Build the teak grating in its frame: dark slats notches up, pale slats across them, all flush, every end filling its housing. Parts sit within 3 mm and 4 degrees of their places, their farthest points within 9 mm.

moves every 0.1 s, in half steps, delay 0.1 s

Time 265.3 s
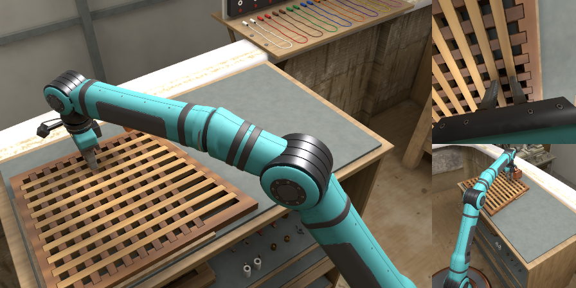C542 R411688437500600500445500583027

R500496500
hold
R503496499
hold
hold
hold
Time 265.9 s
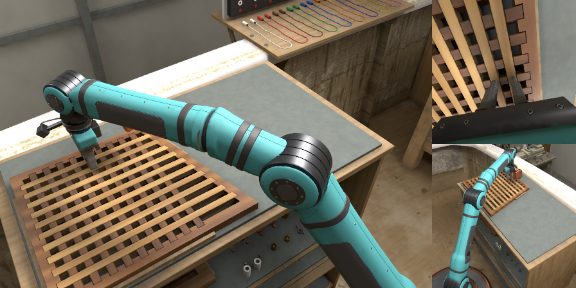C542 R411688438500600500445500583028

R501492498500500500532
R501482498
R501466498
R503440499
R504418498
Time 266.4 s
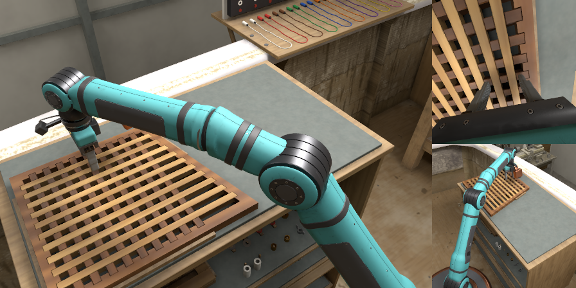C542 R411685438500600500445500583060

R503400499
R503392499
R503394499
R504402498
R504422498
